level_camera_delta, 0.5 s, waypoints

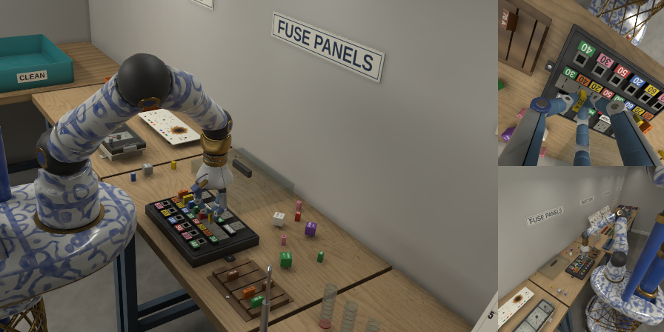R -40 780 1177, 0 100 -1, -56 1 83, 2, tips 0 -12 145, 5 6 144, -5 6 144. Base. Camera 874, 3 48 88, 100 -7 0

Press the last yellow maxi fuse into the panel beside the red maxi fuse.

R489515527501500500550t500538469i462474452m537475453 B500500500
